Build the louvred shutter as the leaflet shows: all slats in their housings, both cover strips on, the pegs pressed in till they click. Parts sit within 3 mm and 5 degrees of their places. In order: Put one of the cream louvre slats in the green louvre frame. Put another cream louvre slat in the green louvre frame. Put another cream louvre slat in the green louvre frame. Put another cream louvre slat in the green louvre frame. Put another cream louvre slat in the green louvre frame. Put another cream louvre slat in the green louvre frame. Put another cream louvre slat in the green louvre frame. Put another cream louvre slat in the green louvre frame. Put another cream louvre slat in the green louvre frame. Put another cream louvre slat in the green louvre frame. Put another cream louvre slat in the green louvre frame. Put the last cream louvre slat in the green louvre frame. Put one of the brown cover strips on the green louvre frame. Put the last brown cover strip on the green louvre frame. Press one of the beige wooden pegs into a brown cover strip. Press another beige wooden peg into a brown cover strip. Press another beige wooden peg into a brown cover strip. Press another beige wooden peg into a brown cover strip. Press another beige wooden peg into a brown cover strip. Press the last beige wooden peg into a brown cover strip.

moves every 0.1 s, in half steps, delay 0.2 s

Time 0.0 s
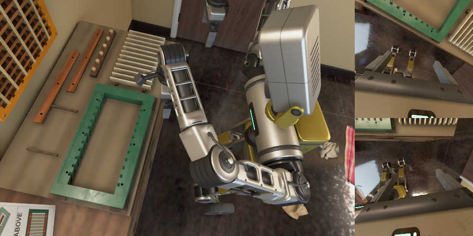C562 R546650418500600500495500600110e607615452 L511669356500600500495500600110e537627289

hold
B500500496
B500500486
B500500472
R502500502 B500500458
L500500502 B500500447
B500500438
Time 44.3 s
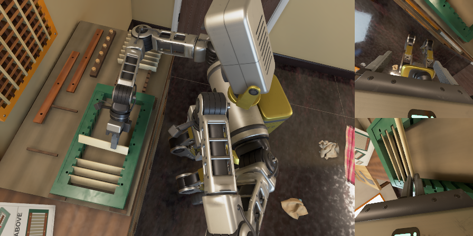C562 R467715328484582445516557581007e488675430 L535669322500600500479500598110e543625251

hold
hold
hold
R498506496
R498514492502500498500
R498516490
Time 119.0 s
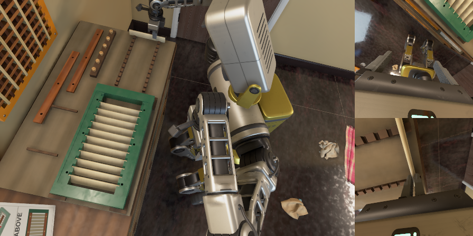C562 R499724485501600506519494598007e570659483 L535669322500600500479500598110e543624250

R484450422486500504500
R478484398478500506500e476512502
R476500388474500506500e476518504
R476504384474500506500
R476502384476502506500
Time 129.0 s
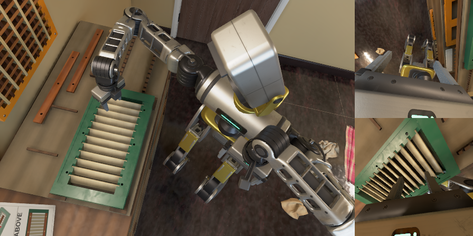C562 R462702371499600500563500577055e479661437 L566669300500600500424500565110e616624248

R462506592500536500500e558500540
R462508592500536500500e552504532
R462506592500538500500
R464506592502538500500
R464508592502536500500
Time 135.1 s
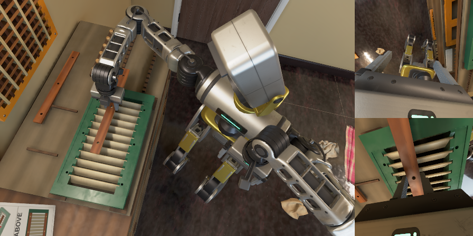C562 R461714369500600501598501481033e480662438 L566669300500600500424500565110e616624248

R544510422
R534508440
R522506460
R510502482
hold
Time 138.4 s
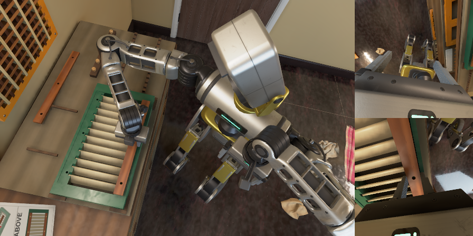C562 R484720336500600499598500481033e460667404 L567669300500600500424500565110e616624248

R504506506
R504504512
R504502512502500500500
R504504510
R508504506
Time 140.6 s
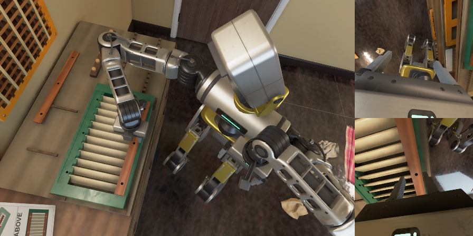C562 R483713339500600500598500481046e461665408 L567669300500600500424500565110e616624248

R424498574
R422498574
R422498574
R424498574
R424498574
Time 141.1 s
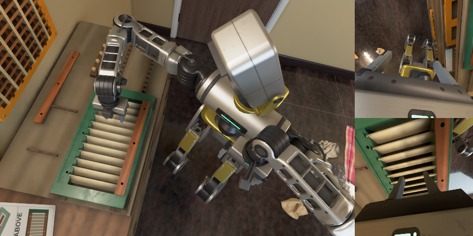C562 R463709358501600500598499481049e472662429 L567669300500600500424500565110e616624248

R424498572502500502503e524500526
R424496572e518506522
R424496574
R424498574
R424498574
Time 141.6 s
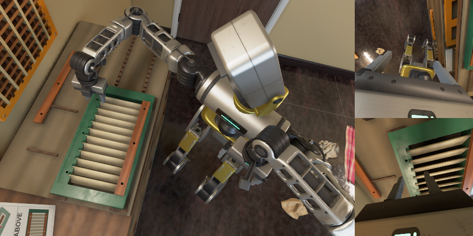C562 R443708378500600500598500481052e481662439 L567669300500600500424500565110e616625249

R422498572
R422498572
R420500568
R418504558
R416510544
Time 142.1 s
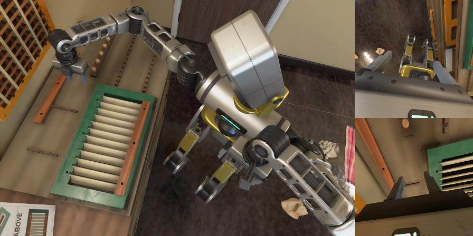C562 R422708398500600500598500481052e481661439 L566669300500600500424500565110e616624249

R426510528
R446508512
R468506504
R484502500
hold
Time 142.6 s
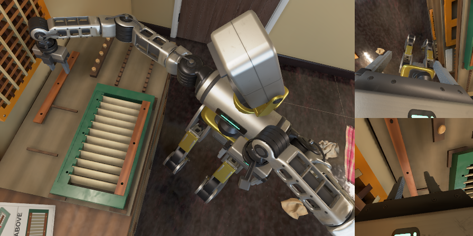C562 R403710409501600500598499481052e471663428 L566669300500600500424500565110e616624249

hold
hold
hold
R492514492498500504500
R482530486498500506500
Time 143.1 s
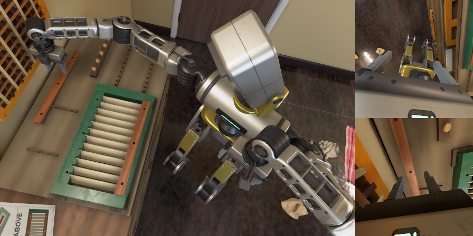C562 R401710409500600500598500481052e470663426 L566669300500600500424500565110e616624249

R478546484498500508500
R478556484498500508500
R486560490
R492556496500500502500
R496546500
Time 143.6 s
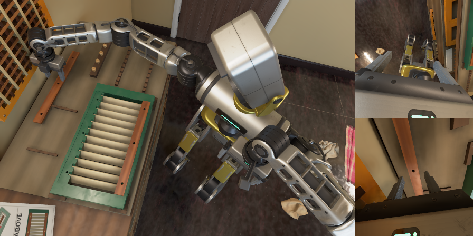C562 R396720406494600499598505481052e469665425 L567669300500600500424500565110e616624249

R498534500
R498522500
R500512500
hold
hold
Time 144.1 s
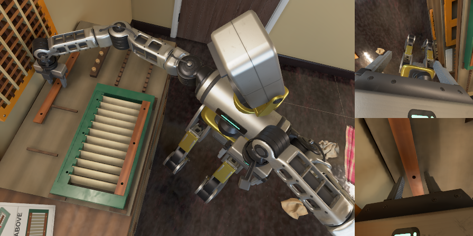C562 R395730405494600499598506481052e468667423 L566669300500600500424500565110e616624249

hold
R500500500500500500460
R500500500500500500460
R500500500500500500465
hold
R500488500
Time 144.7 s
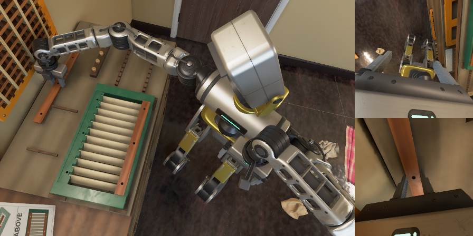C562 R395731406494600499598506481033e468667423 L566669300500600500424500565110e616624249

R500466500
R502442498
R504426494
R514432474
R532458442
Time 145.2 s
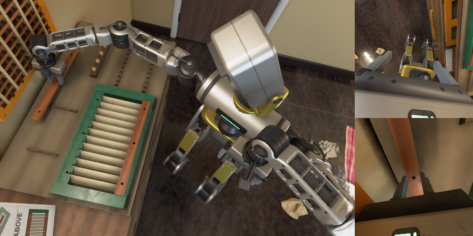C562 R395724405494600499598506481033e469666424 L566669300500600500424500565110e616624249

R546482420502500500500
R552494412
R552498410
R552500410500500498500e490498488
R554500408502500498500e486498482
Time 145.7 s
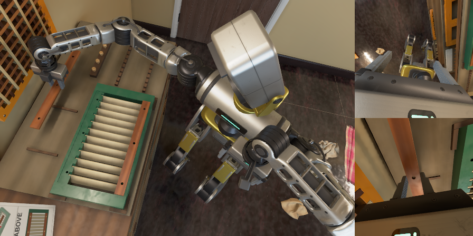C562 R404714390493600500598507481033e470664426 L566669300500600500424500565110e616624249

R554502408e486498476 Le500500500
R550506412
R546508418
R540510434
R528508452
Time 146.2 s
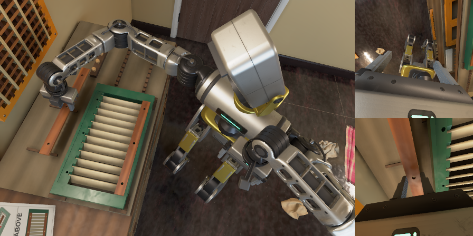C562 R418714366494600501598506481033e467664421 L566670300500600500424500565110e616624248

R516504472
hold
R502500498500498500500
R500500500
hold
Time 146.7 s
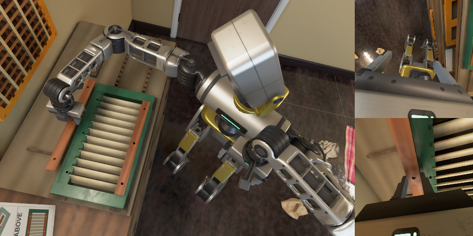C562 R425716354494600501598506481033e465665416 L566669300500600500424500565110e616624248

hold
R512502488
R528504474
R542506460
R546510456498500498500
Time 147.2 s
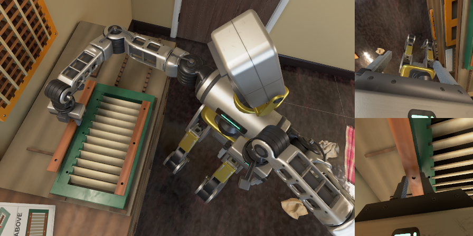C562 R427716353494600501598506482033e464665416 L566669300500600500424500565110e616624248

R536518466
R522524480
R508520494
R502512500
R500506508
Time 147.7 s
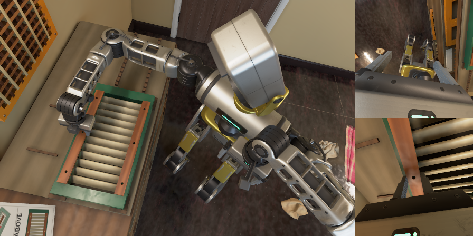C562 R435721344495600500598505482033e463667412 L566669300500600500424500565110e616624248

R502502514
R500504512
R498506508502500500500
R494504506504500500500
R490502504
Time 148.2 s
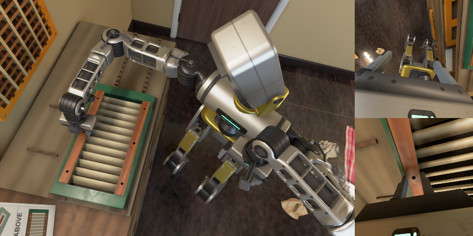C562 R435722345495600499598505482033e464667413 L567669300500600500424500565110e616624248

hold
R496502502
hold
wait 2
R496502502502500500513
hold
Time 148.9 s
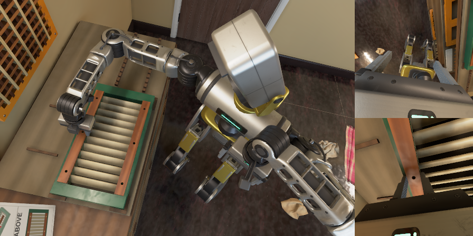C562 R434722346495600500598505482033e463667413 L567669300500600500424500565110e616624248

hold
hold
R502486500
R500464502
R500448518
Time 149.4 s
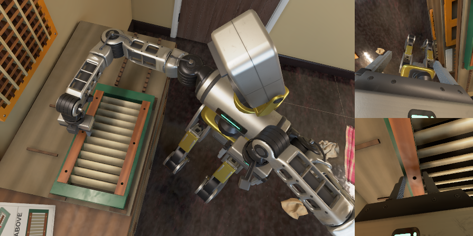C562 R434722346495600501598505482046e463667412 L566669300500600500424500565110e616624248

R504442548
R506454576
R506478596
R506496606500500498497
R506500610
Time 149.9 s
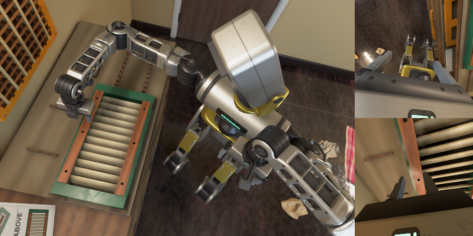C562 R435710358495600501598505482046e467664420 L567669300500600500424500565110e616624248

R508500610500500498500e562494574
R508500608500500498500e566496568
R506502608e566496558
R506500608500500498500e566492550
R508500610500500498497e568496546
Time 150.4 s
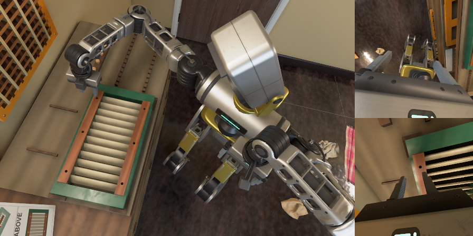C562 R437710387496600500598504482043e483662441 L566669300500600500424500565110e616625249

R508500610e564498538
R506500610502500498500e560498532
R506502608e552498524
R506500608500502498500e548500520
R506500610
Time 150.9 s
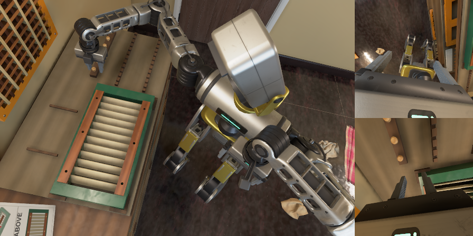C562 R439710417497600500598503482040e501660452 L567669300500600500424500565110e616624248

R506500610500500498497
R508500608502500498497
R508500608e522498506
R506500608e514502504
R506500608500500500500e508502502
